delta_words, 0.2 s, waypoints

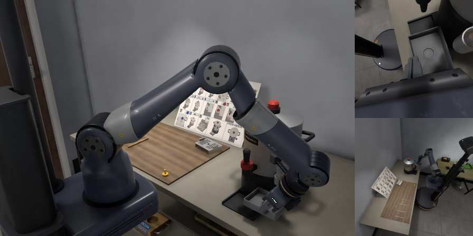R 217 608 765, -40 82 41, 72 0 70, 2. Base. Camera 1460, -2 38 93, 100 6 0

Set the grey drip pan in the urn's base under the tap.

R left 21 down 4 away 26 tipaway 0 close 2 B500500500
